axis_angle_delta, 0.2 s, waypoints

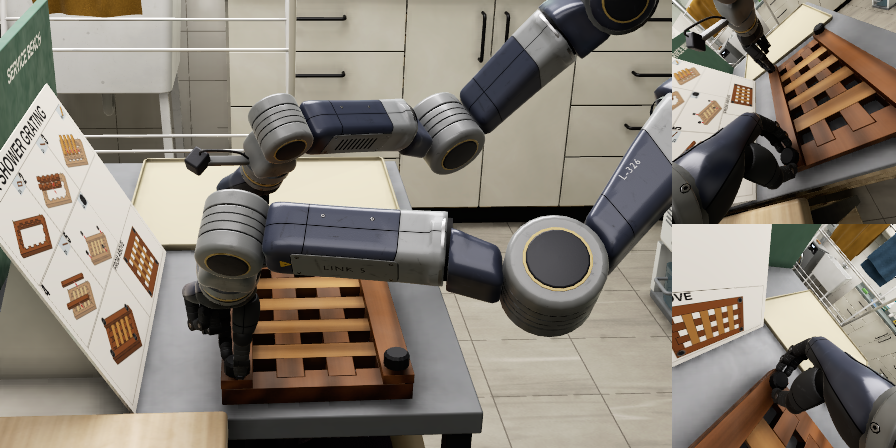R 601 -151 931, 1 0 -100, 37 -93 0, 25, tips 14 26 124, 24 66 125, 6 66 125, -9 41 57, -22 41 52. L 601 154 932, 0 0 -100, -15 99 0, 24, tips 16 -27 125, 24 -67 125, 6 -66 125, -10 -42 56, -22 -41 52. Base. Camera 580 1158 1545, -8 -91 -41, -100 8 2

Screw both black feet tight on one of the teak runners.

right position: -0.1 0.1 0.0; rotation: -0.11 0.35 -0.93 2.2; gripper: 3.0; thumb: 0.0 -0.3 0.0; index: 0.0 0.4 0.0; middle: 0.0 0.3 0.0; ring: 0.0 0.0 0.0; little: 0.0 0.0 0.1
left position: 0.0 -0.1 0.0; rotation: -0.02 0.05 -1.00 1.5; gripper: 2.9; thumb: 0.0 0.3 0.0; index: 0.0 -0.3 0.0; middle: 0.0 -0.3 0.0; ring: 0.0 0.1 0.0; little: 0.0 0.0 0.0
base: 0.0 0.0 0.0
